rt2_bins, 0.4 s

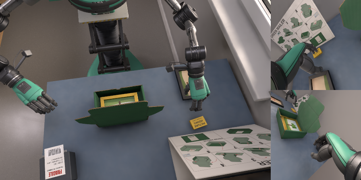R 567 -244 972, 24 23 -94, 66 67 34, 29, tips 15 25 124, 21 69 125, 4 69 125, -12 70 121, -28 72 109. L 626 340 924, 5 4 -100, -99 -11 -6, 62, tips 15 -8 125, 24 -85 126, 6 -85 125, -10 -40 66, -21 -39 60. Base. Camera 844 66 1626, -40 6 -92, 15 99 0

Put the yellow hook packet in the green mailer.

0 128 128 128 128 128 128 178 128 128 128 128 128 128 128 128 128 128 128 128 128 128 128 166 146 117 123 136 133 91 128 128 128 128 128 128 128 128 128 128 128 128 128 128 128 128 128 128
